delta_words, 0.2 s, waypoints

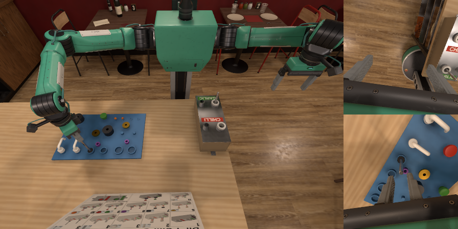R -409 600 352, 0 100 0, -69 0 72, 26. L 466 440 483, 0 100 0, -100 0 0, 110. Base. Camera 758, -1 79 62, 100 1 0

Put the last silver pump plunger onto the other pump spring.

R left 1 down 30 near 1 tipaway 0 L right 0 B500500500
